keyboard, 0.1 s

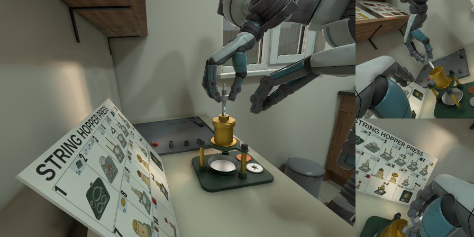R 132 85 468, 0 100 -1, -100 0 9, 18, tips 21 38 153, 34 76 154, 9 78 154. L 197 109 251, -27 90 35, 54 44 -71, 119, tips 21 14 152, 30 -130 154, 6 -130 154. Base. Camera 344, -2 30 95, 100 7 0

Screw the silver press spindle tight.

R> e9 x15
